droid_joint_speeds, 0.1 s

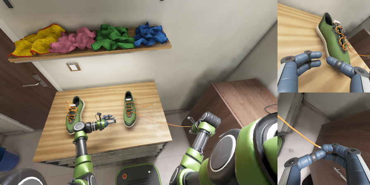R joints 45 -10 110 9 -110 16, 350 -467 945, 32 -35 -88, 42 -78 46, 0, tips 0 -4 128, 12 4 130, -12 3 130. L joints 17 -2 80 81 -98 27, 509 123 963, 58 -65 -50, -50 -76 41, 10, tips 0 15 130, 12 -13 130, -12 -13 131. Torso joints 788. Base. Camera 106 -12 1785, 59 -9 -80, -15 -99 0

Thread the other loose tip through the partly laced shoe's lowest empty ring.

[-0.34, 0.01, -0.05, -0.32, -0.07, -0.37, 1.00, 0.000, 0.000, 0.000, 0.000, 0.000, 0.000, 0.000, 0.000, 0.000, 0.00, 0.00, 0.00, 0.00, 0.00, 0.00, 0.92, 0.000, 0.000, 0.000, 0.000, 0.000, 0.000, 0.000, 0.000, 0.000, 0.000, 0.000, 0.000, 0.00]
